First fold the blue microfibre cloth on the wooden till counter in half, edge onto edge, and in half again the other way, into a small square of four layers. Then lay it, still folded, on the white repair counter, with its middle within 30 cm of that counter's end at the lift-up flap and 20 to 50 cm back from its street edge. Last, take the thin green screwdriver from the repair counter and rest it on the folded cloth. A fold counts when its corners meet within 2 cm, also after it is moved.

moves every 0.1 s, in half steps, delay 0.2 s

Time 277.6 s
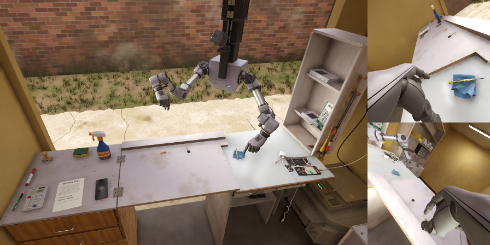C535 R470711594510598482548480415005t515532624i522561625m505543574r489540566l473538560e495717666 L617748517500600500590500543070t515511623i526395625m505456574r489460566l473462559e665731596

L475528514495498509500t500492501i499508501
L467536519494496511500t500490501i499509500
L465538518493496512500t500489500i499510500
L464538517493496512500t500489500i499510500
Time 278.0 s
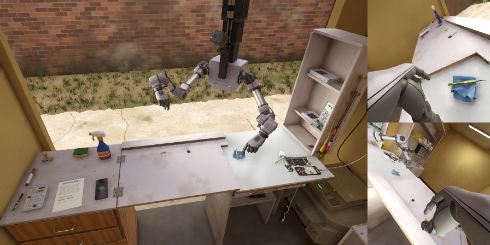C535 R470711594510598482548480415005t515532624i522561625m505543574r489540566l473538560e495717666 L613751519496600498590504544061t515506624i525402626m505456574r489460566l473462559e666735599

L463538519493498512500t500494500i500505500
L465538518494498511500t500494500i500505500
L471534516494496511500t500497500i500501500
L482520508t500492500i500507500m500500499r500500499l500500499
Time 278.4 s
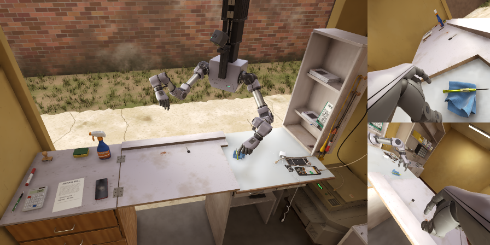C535 R470711594510598482548480415005t515532624i522561625m505543574r489540566l473538560e495717666 L606758522489599494588513546045t515495624i524413626m505456574r489460566l473462559e666739604

Lt500498500i500502500m500500501r500501500l500500501
Lt500496500i500506500m500500499r500500499l500501500
Lt499502500i500499500m500500501r500500501l500500501
hold
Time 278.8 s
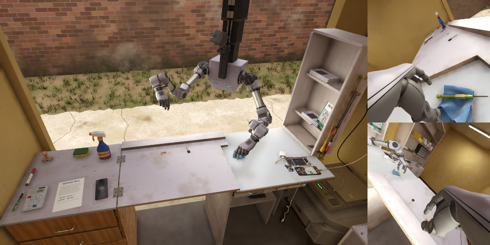C535 R470711594510598482548480415005t515532624i522561625m505543574r489540566l473538560e495717666 L602763524484598491586518547037t515489624i524417626m505456574r489460566l473462559e666743607

Lt500502500
L500502500
L499512502
L496524503
L496526503
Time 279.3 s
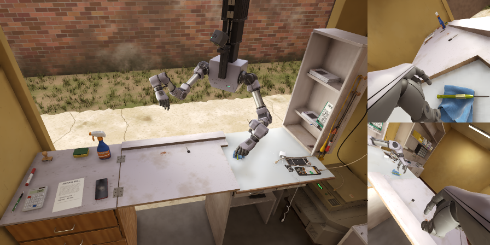C535 R470711594510598482548480415005t515532624i522561625m505543574r489540566l473538560e495717666 L602763524484598491586518547038t515490624i524417626m505456575r489460567l473462560e666743608

L497522501
L500518500
L500514500
L500510500
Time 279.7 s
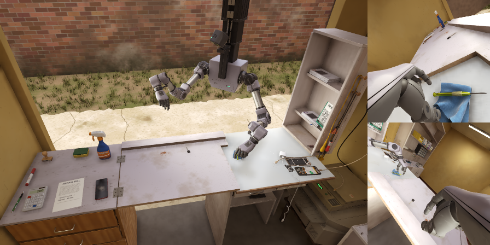C535 R470711594510598482548480415005t515532624i522561625m505543574r489540566l473538560e495717666 L602768524484598491586518547038t515490624i524417626m505456575r489460567l473462560e665745609

hold
L496502498
L492502493
L491502491t499500500
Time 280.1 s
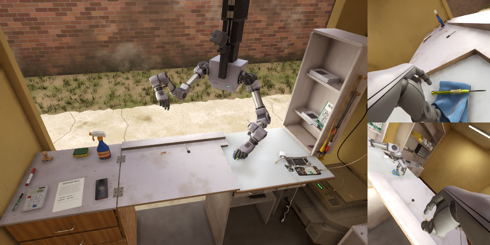C535 R470711593510598482548480415005t515532624i522561625m505543574r489540566l473538560e495717666 L602769524485598491586518547039t516491624i524417626m505456575r489460567l473462560e664745609

L491502491
L490502493
L490502493
hold
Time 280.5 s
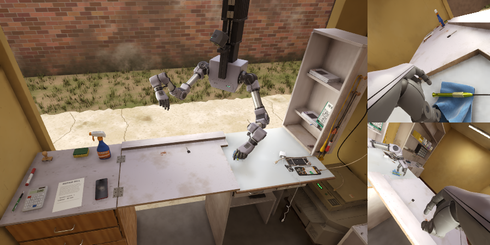C535 R470711594510598482548480415005t515532624i522561625m505543574r489540566l473538560e495717666 L600769522485598491586518547039t515491624i524417626m505456575r489460567l473462560e660746608

hold
hold
L501498498
L501492498
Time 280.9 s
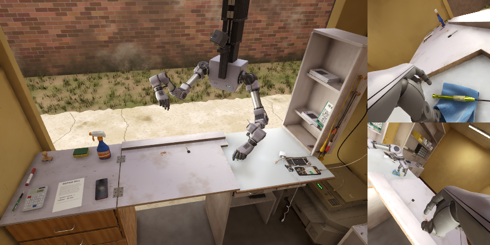C535 R470711594510598482548480415005t515532624i522561625m505543574r489540566l473538560e495717666 L599769522485598491586518547039t515491624i524417626m505456575r489460567l473462560e659746607

L504486497
L504482497
L505478496
L507472492
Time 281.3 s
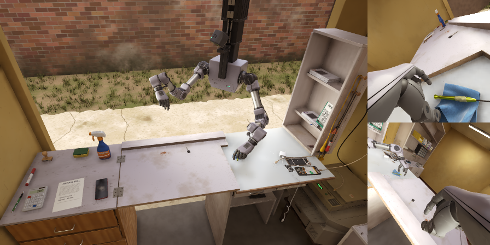C535 R470711594510598482548480415005t515532624i522561625m505543574r489540566l473538560e495717666 L600767521485598491586518547039t515491624i524417626m505456575r489460567l473462560e660745607

L514466491501502498500
L524462490503502495500
L539456487506504489500
L550450484508506486500
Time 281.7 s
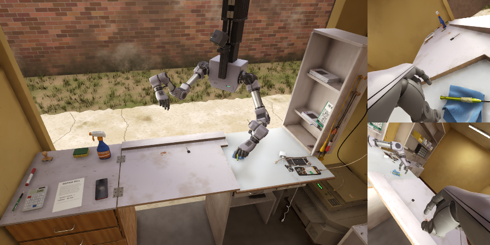C535 R470711594510598482548480415005t515532624i522561625m505543574r489540566l473538560e495717666 L602760520486599492587516547039t515491624i524417626m505456575r489460567l473462560e662741604

L550452484507506488500
L541462488506504489500
L523480494504502493500
hold
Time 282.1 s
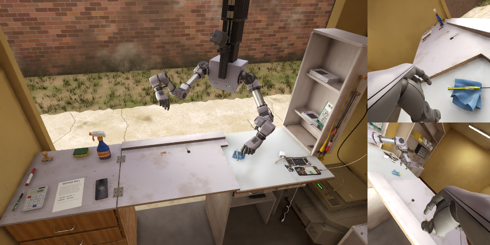C535 R470711593510598482548480415005t515532624i522561625m505543574r489540566l473538560e495717666 L611752517493600496589508544039t515491624i524417626m505456575r489460567l473462560e664735599

L500500500
hold
Rt500497500i500502500 L502498501t500502500i500498500
Rt500494500i501506500 L512486507t500506500i500494500
Rt500491500i501509500 L525470513t501509500i501491500
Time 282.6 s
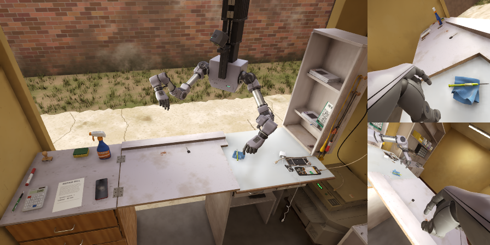C535 R470711594510598482548480415005t515532624i522561625m505543574r489540566l473538560e495717666 L613750517496600498590505544039t515491624i524417626m505456575r489460567l473462560e664733597

Rt500490500i501511500 L536458517t501511500i501490500
Rt500489500i501511500 L541454520t500510500i501491500
Rt500491500i501509500 L542454523
L540452522
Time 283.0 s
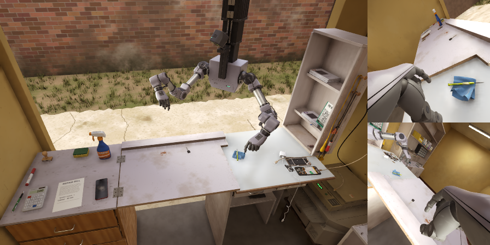C535 R470711594510598482548480415018t515523624i523570625m505543574r489540566l473538560e495717666 L618745519496600497590505544052t515499624i525408626m505456575r489460567l473462560e671729597

L538458518
L531464514
L518480509
hold
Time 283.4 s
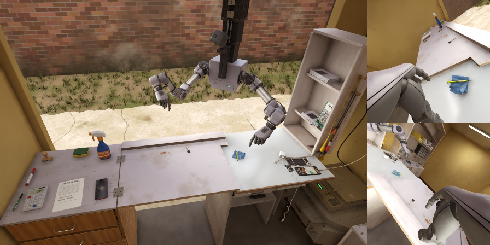C535 R470711594510598482548480415031t515515624i523579625m505543574r489540566l473538560e495717666 L627735524496600497590505544062t515506624i525402626m505456575r489460567l473462560e688717600

L500500500
hold
hold
hold
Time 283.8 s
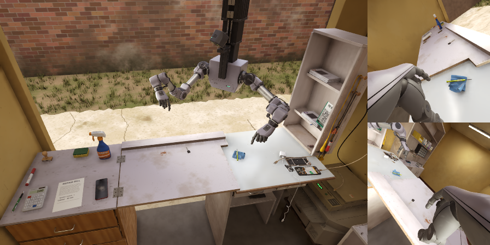C535 R470711594510598482548480415031t515514624i523579625m505543574r489540566l473538560e495717666 L628733525496600498590505544062t515506624i525402626m505456575r489460567l473462560e690715600

hold
hold
hold
hold
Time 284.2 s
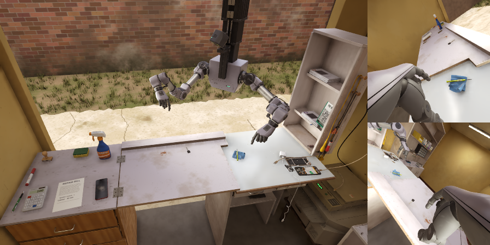C535 R470711594510598482548480415031t515514624i523579625m505543574r489540566l473538560e495717666 L628733524496600498590505544062t515506624i525402626m505456575r489460567l473462560e690715600

hold
hold
hold
hold
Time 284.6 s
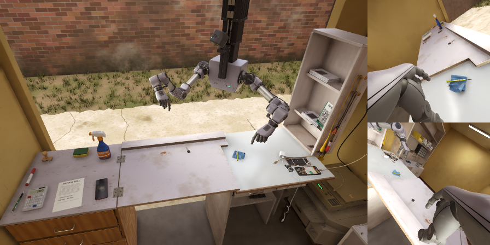C535 R470711594510598482548480415031t515514624i523579625m505543574r489540566l473538560e495717666 L628733524496600498590505544062t515506624i525402626m505456575r489460567l473462560e690715600

done
